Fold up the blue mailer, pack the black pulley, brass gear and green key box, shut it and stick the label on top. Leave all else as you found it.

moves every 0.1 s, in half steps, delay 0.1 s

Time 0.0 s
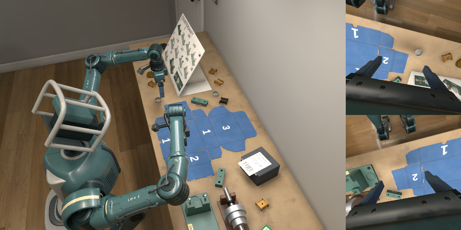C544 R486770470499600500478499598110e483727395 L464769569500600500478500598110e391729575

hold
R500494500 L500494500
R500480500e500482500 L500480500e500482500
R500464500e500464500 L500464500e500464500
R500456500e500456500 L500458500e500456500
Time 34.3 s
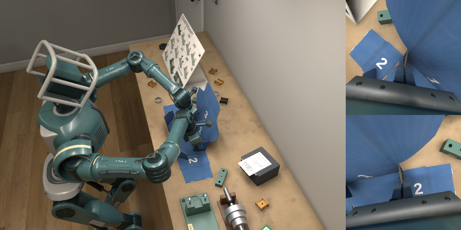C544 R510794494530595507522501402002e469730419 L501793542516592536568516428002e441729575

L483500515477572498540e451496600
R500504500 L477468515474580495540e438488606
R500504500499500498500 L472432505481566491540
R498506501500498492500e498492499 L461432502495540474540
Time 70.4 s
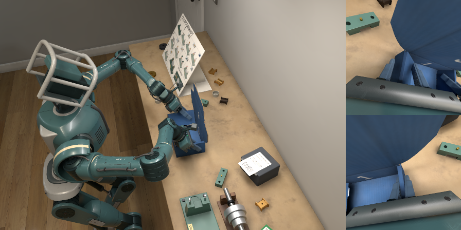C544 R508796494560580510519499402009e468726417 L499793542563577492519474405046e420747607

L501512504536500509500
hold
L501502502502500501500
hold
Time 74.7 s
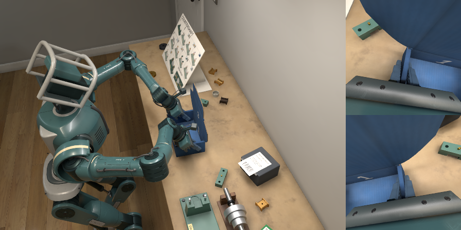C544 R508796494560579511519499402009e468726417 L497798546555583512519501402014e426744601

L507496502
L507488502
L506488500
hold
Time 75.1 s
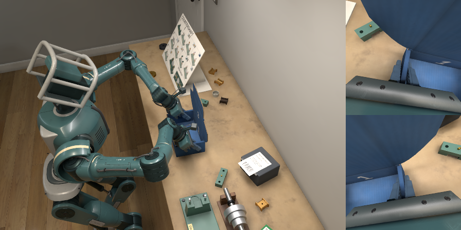C544 R508796494560579511519499402009e468726417 L498797546557581513520502402014e426744601

hold
hold
hold
hold
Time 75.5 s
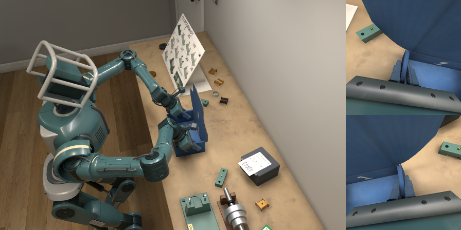C544 R508796494560579511519499402009e468726417 L498796546559580513520502402014e426744601

hold
L501504498
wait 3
R501518496498498501540 L500500500500500500540
R501514496498498501540 L500496500500500500540
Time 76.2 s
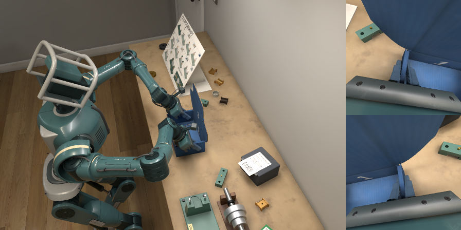C544 R508796494560579511519499402009e468726417 L498796546559580513520502402014e426744601

R501510496498500501540 L502494499500500500540
R497496497498500499540 L498488499500500500540
R473464493499500498540 L471462493500500500540
R444430490499498498533e481456476 L443432489500500500540
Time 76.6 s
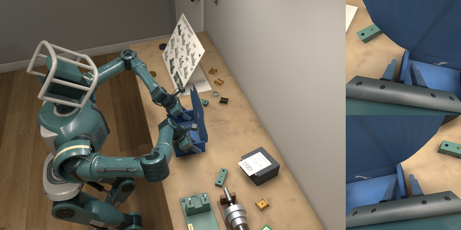C544 R507797493559580510519498402037e468726417 L498795546559580513520502402042e426743601

R428412488e475444476 L429416490500500500533
R432416485500496500500e472450472 L435422503
R448436470495474505500e461468442 L451452549499496502500
R463452454488448509500 L464480595499492504500
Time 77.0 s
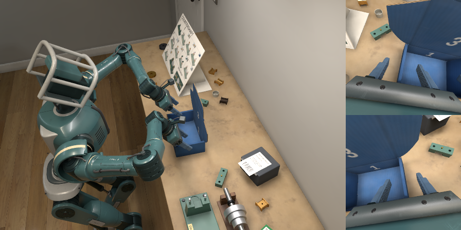C544 R493779490559580512524498403070e461715408 L484778545559580513520501402083e418735608

R474470443485432512500 L474498617498492507500
R479480437483424513500 L479502620498494507500
R482486434481422513500 L480504617499494504500
R484486434480420512500 L478504618499492504500e407512538
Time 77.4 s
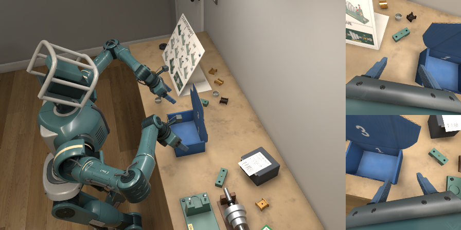C544 R488773479544586527562493422070e452718391 L479777566555582514524501403084e403737618

R482486432481418513500 L477504620500492506500e407508531
R480484425481414513500 L478502624498492507500e413506522
R479484421481412513500 L477504629497492505500
R477482417479408514500e486510485 L476502633497492505500
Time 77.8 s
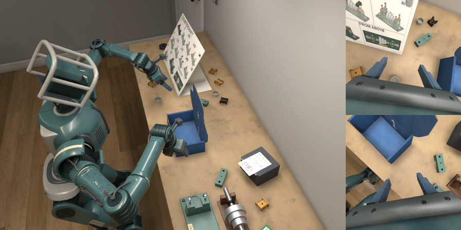C544 R485769465518593533595492470070e443725378 L473777591551584516529500404084e384739624

R481484431481422513500 L474502633500492506500
R491492461489456507500 L474504633500492506500
R498500486 L475504635500492506500
R499500498498498501500 L475502635497492505500
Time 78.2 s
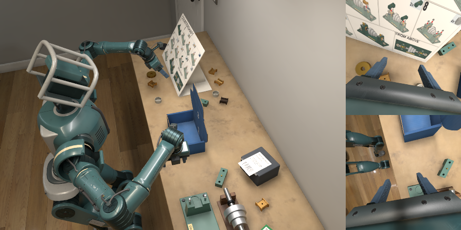C544 R481766451494596526598500522070e441727376 L467778623546587517535500406084e368742626

L474504633497492505500
L475504635500492506500
L475504635500492506500
L476502633500492506500
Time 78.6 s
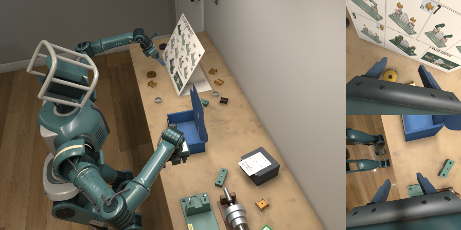C544 R481766451494596526597500522070e441726376 L461779651541589518541500409084e367742626

L477502629499492504500
L478504624499492504500
L480504611499494504500
L489502567499496504500e544486494
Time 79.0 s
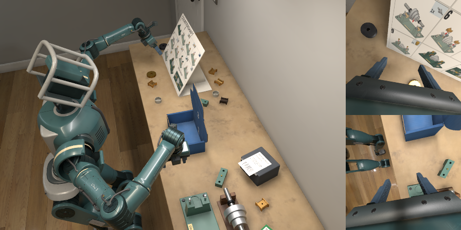C544 R481766451494597526597500522070e441726376 L456779678537591518545499411084e376742625

hold
hold
hold
hold
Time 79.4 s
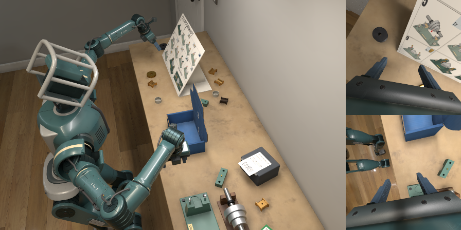C544 R481766451494596526597500522070e441726376 L455779683536592518547499411084e379740625

hold
L500498500
hold
L500498500
hold
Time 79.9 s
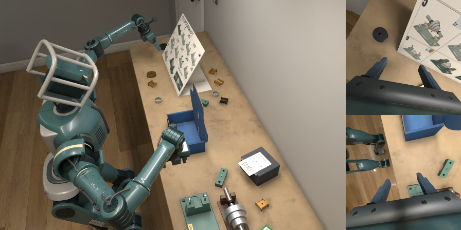C544 R481766451494597526597500522070e441726376 L455779683536592519547500412084e379740625

hold
L502500499
B501501500
B503506500
B507514500
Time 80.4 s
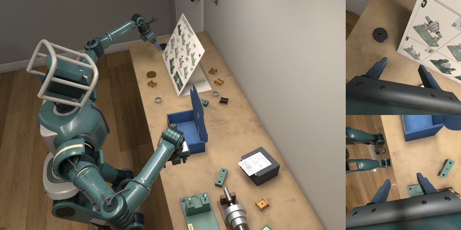C544 R481766451494596526597500522070e441726377 L455779684536591519547500412084e379740625

B511521499
L499504504500500500500 B514527499
B516531499
L500500500 B517533500
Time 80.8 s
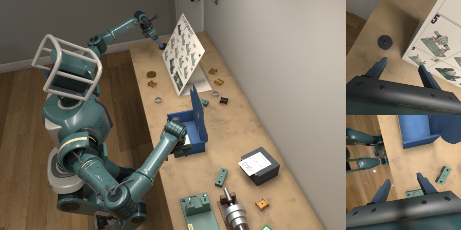C544 R484766463494596526598500522070e444726389 L458779696536591519546500411084e382740637

B517535499
B517534499
R500500500 B516531499
B514526500
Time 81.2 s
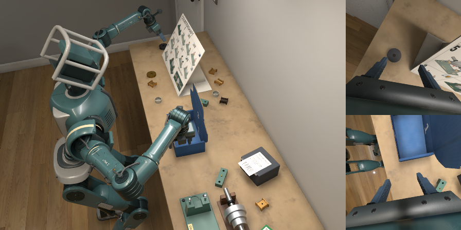C544 R488766478494597525598500522070e448726404 L463779711536591519546500411084e386740653

B510520500
B507514500
B503507500
hold
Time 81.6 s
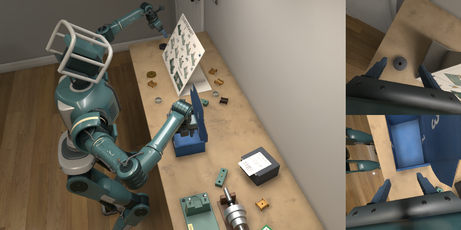C544 R490766485494597525598500522070e449726411 L465779718536591519546500411084e388740659

hold
hold
hold
L499538502
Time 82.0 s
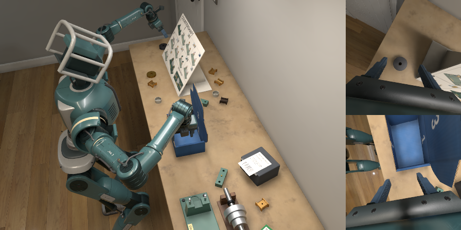C544 R490766485494597526598500522070e449726411 L465779718536591519546500411084e388740660

L495574504
L495594504
L496588501
L499570498
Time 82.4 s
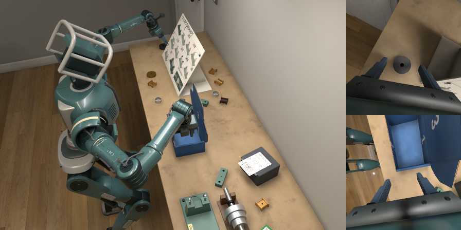C544 R490766485494597526598500522070e449726411 L464796718536591519546500411084e386745660

L500552500
L500526500
L500508500
hold
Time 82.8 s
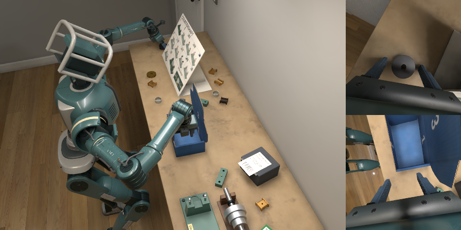C544 R490766485494597526598500522070e449726411 L464803718536591519546500411084e386746660

hold
L500500500500500500460
L500500500500500500460
L500500500500500500460
L500500500500500500460
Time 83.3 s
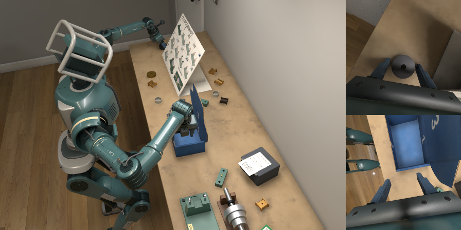C544 R490766485494597526598500522070e449726411 L464803718536591519546500411065e386746660

L500500500500500500460
L500500500500500500490
L500476500500500500490
L500432500500500500490
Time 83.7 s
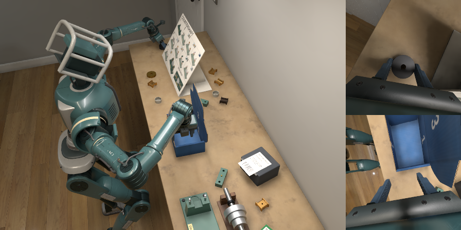C544 R490766485494597526598500522070e449726411 L464803718536592519546500411057e386746660

L500396500
L499384498
L500390492500502500500
L502400477500506500500
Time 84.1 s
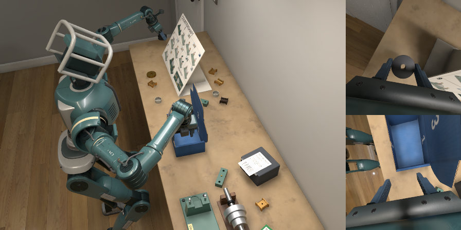C544 R490766485494597526598500522070e449726411 L464782718536591519546500411057e386742660

L504428445500516500500
L507462403500530500500
L505492374500540500500
L507502365500542500500
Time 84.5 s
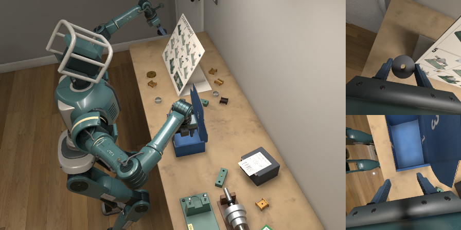C544 R490766485494597526598500522070e449726411 L465769704538591514532501405057e383740660

L508502361501544502500
L508500361501542502500
L505502360498542501500
L506502362498542501500
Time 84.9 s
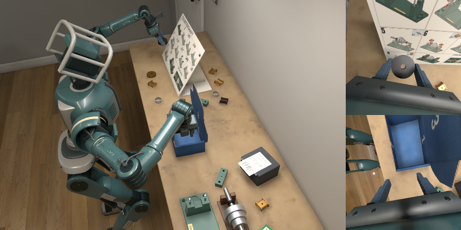C544 R490766485494597526598500522070e449726411 L467770675540592503502502400057e375741660

L506500362498544501500
Re500502500 L507500359499544502500e515490500
L506502362501544502500
L506500362500542500500
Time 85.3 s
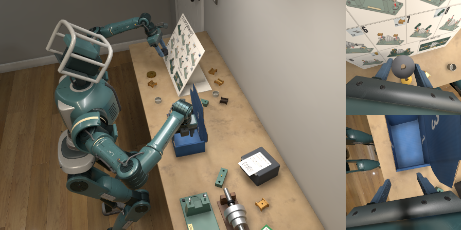C544 R490766485494597525598500522070e449726411 L468770647538592490472501404057e375741660

L504502362498542501500
L504502362498542501500
L505500366500542500500
L504500362501544502500
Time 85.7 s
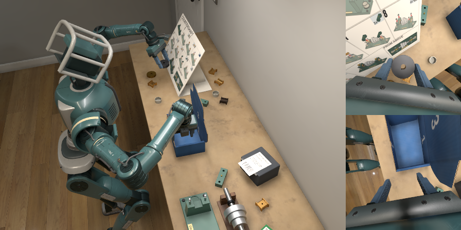C544 R490766485494597525598500522070e449726411 L469770618533592479444501417057e384739660

L505500366499542502500e584480481
L505498364498542501500e585478477
L503498367500542500500e594480466
L501498367500542500500e598482457
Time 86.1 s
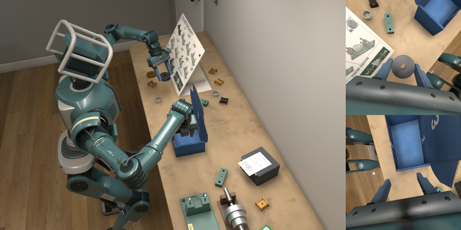C544 R490766485494597525598500522070e449726411 L471770590524592471421501438057e401735657

L502498369498540501500
L503498367498540501500
L503498367500542500500
L502500369500542500500
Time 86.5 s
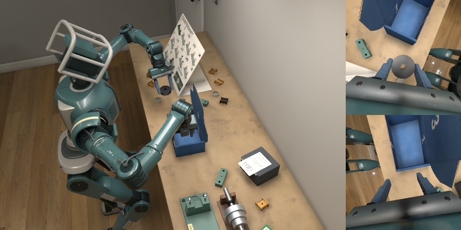C544 R490766485494597525598500522070e449726411 L472770562514593465407500464057e423732646

L502498369500540500500e586488406
L502498369498540501500e578490398
L501498398500532500500
L501500450500516500500
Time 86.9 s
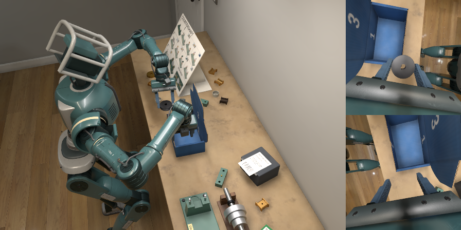C544 R490766485494597525598500522070e450726411 L472770534502593463400500494057e442730626

hold
L501498504
hold
hold
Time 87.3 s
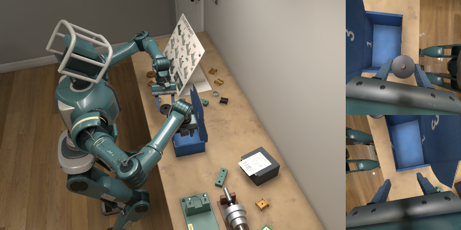C544 R490766485494597526598500522070e449726411 L472770531501593463400500497057e445730621

hold
L499498502
hold
L501498502
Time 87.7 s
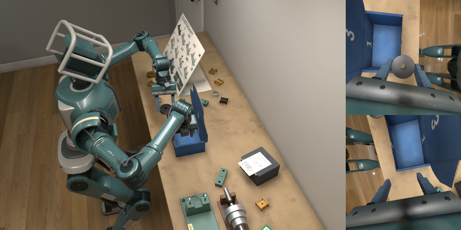C544 R490766485494597526598500522070e449726411 L472770531501593463400500497057e445730621

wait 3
B499497501
B499492504
B498486507
B497481509
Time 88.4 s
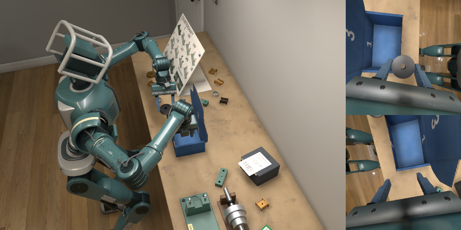C544 R490766485494597525597500522070e450726410 L472770530501593463400500497057e445730620

B496476512
B495472514
B495468516
B495466517
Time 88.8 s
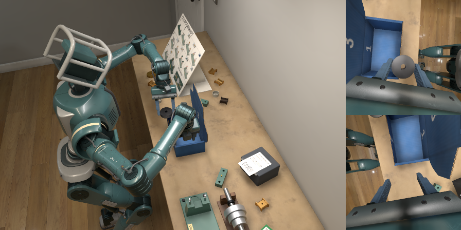C544 R492766479493597525597500526070e454726403 L473770524502593463400500493057e442730612

B495464518
B494463519
B494463519
B494463518
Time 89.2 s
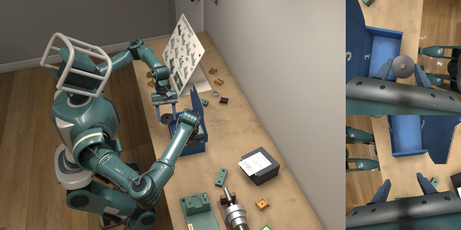C544 R496766469492597525595500531070e462726392 L474770513504593463401500488057e439730600

B495465517
B495468516
B496471515
B496475513
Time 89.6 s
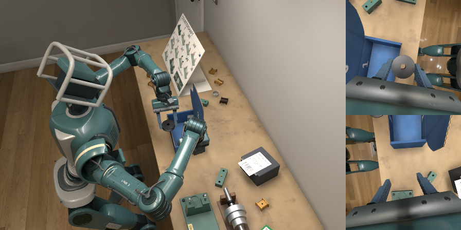C544 R499766460491596525594500535070e470726381 L475770503506593463401500483057e436730588

B497480510
B497485507
B498490505
hold
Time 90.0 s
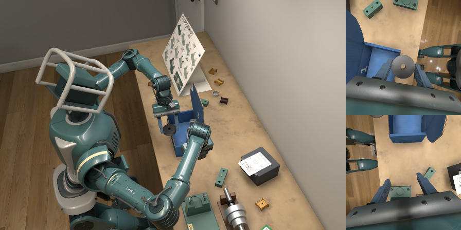C544 R502766455490596524592500539070e475726374 L477770497507593464402500480057e434730580

hold
hold
L528506511
L555514518
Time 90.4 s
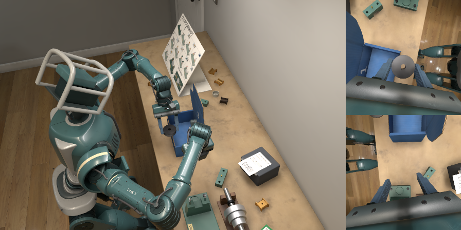C544 R502766455490597524592500539070e475726374 L477770497507593464402500480057e434730580

L568518523
L564516522
L542508516499500498500
hold
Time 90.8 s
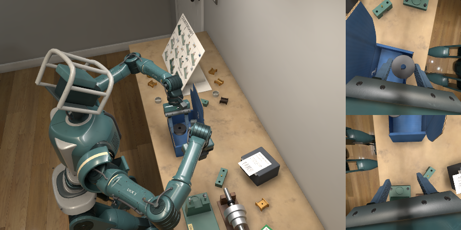C544 R502766455490597524592500539070e475726374 L489773501507593464402499480057e437733577

hold
L498500501
L502506501
L516540504500502500500
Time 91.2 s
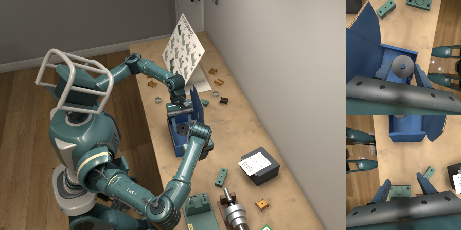C544 R502766455490597524592500539070e475726374 L491774502508593463402500480057e437734577

L525578508
L518602505
L509602502
L500584500
